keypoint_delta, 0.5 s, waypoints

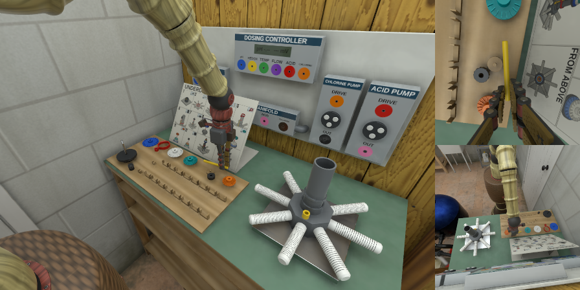R 5 515 630, 1 100 2, 46 -3 89, 8. Base. Camera 571, -2 56 83, 100 3 0

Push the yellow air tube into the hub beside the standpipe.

R550438352579486568554475556 B500500500
